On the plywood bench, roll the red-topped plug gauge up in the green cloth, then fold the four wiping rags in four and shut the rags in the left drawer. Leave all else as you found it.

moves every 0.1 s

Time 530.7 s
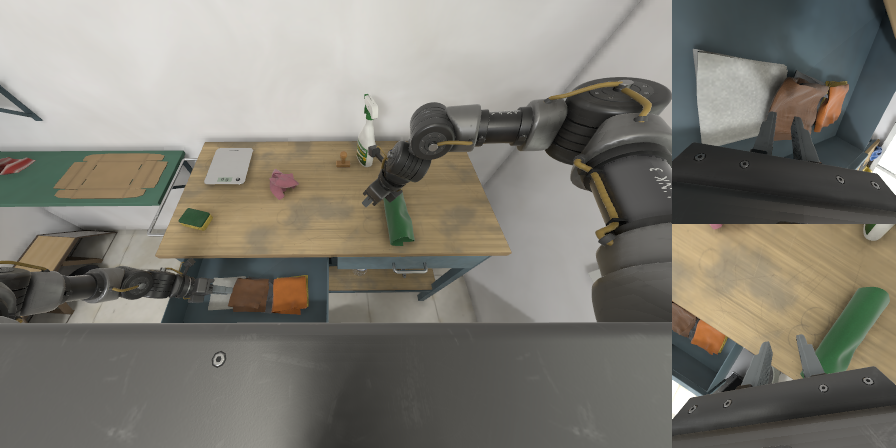C559 R526637356476594524570500572035e599552328 L403705303561579511579439498022e357590271 E500559

L495478500500500509506
L497474500500500510500e486472498
L499472500500500510500
L502469502500500512500
L506466504500500513500
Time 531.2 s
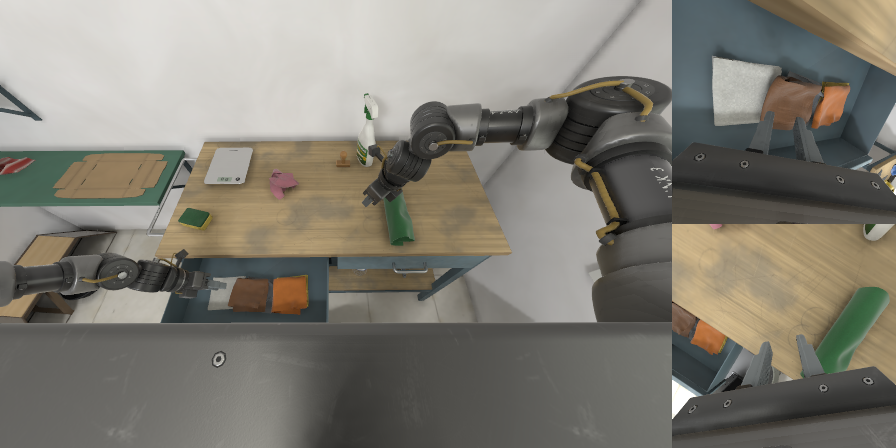C559 R526637356476594524570500572035e599552328 L402690304544589511590456499028e350577269 E500559

L512466507500500514500
L516467509500500514500
L516471509500501513500
L514476508500501511500
L510483506500500507500
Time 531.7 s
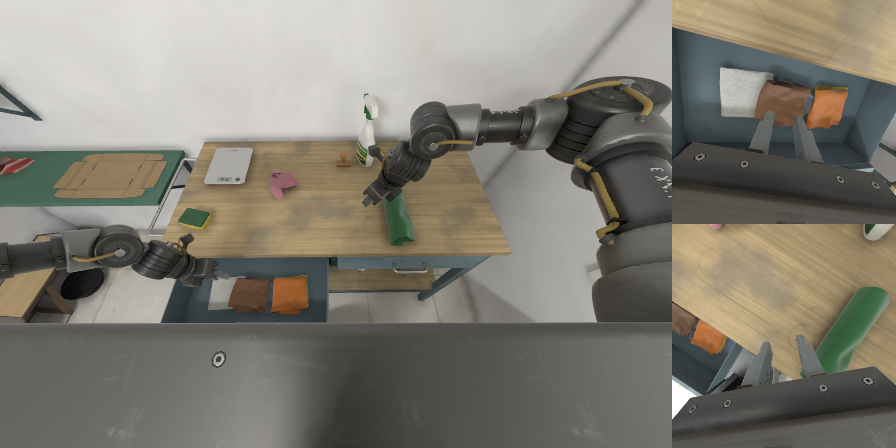C559 R526637356476594524570500572035e599552328 L409675308524596512597476498028e349570273 E500559

L506489504500500504500
L503495502500500502500
hold
hold
hold
L502495503501500501500
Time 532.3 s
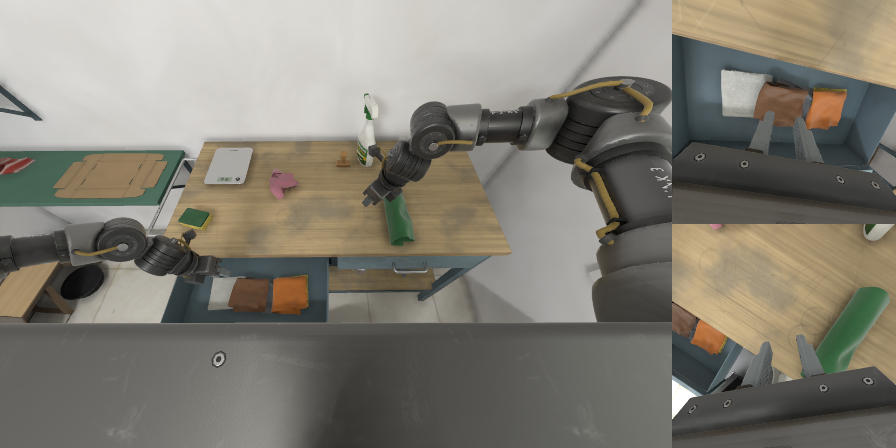C559 R526637356476594524570500572035e599552328 L410673309521597512598479498028e351570275 E500559

L504490507502500501500
L508481514503500501500e502490510
L511475521505500502500
L516469529507500503500
L520469536509499504507
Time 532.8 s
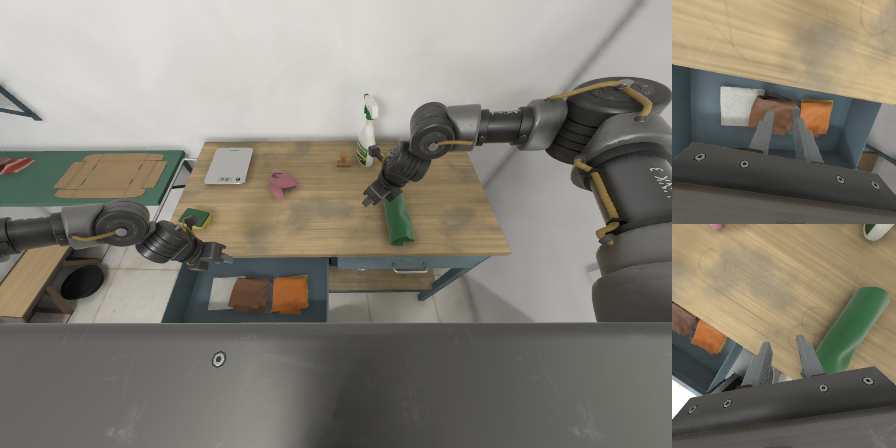C559 R526637356476594524570500572035e599552328 L414664317518597518598482497028e352566281 E500559

L524477543509498504500
L526488547509497504500
L528496549509496504500
L530500549509495504505e536506543
L530501548508494504500e538507541
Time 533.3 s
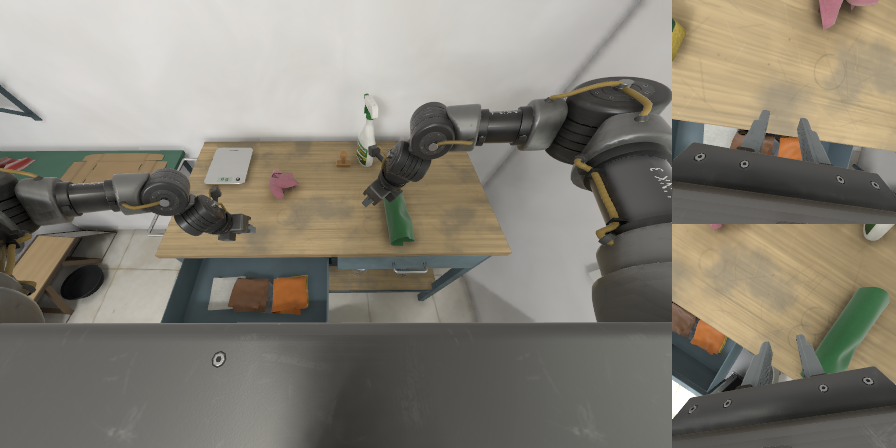C559 R526637356476594524570500572035e599552328 L429658343509593536599490501040e365568299 E500559

L529502547508494504506e539507537
L528502547509494504500
L525503547509493504500
L521505544507491504500
L516508540505489504500
